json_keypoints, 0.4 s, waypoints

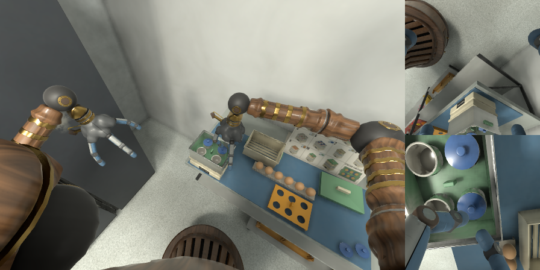R 575 0 1018, -1 5 -100, 26 -96 -5, 22, tips 0 -21 178, 142 0 160, 0 20 178, -133 0 168. L 420 479 1094, 9 -26 -96, 44 88 -20, 195, tips 0 110 179, 110 0 179, 0 -110 179, -110 0 179. Base. Camera 110 21 1690, 59 13 -79, 22 -98 0
{"right": {"points": [575.8, -5.9, 1137.8, 569.2, 20.3, 1019.0, 580.2, -20.0, 1016.9], "thumb": [0.0, -21.0, 178.2], "index": [142.2, 0.1, 159.6], "middle": [0.1, 20.4, 178.2], "ring": [-133.3, -0.3, 168.1]}, "left": {"points": [409.3, 509.8, 1209.3, 467.0, 572.9, 1072.7, 372.5, 384.2, 1115.2], "thumb": [0.0, 109.8, 178.8], "index": [109.8, 0.0, 178.8], "middle": [0.0, -109.8, 178.8], "ring": [-109.8, 0.0, 178.8]}, "base": [0.0, 0.0, 0.000]}

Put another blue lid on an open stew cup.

{"right": {"points": [511.8, -149.5, 1161.4, 495.8, -128.6, 1042.3, 522.8, -162.9, 1040.6], "thumb": [0.0, -22.5, 179.3], "index": [145.5, 0.1, 158.0], "middle": [0.1, 21.7, 178.9], "ring": [-145.6, -0.2, 158.3]}, "left": {"points": [408.5, 508.5, 1210.4, 466.3, 571.8, 1073.8, 371.7, 383.0, 1116.1]}, "base": [-0.1, 0.1, 0.000]}
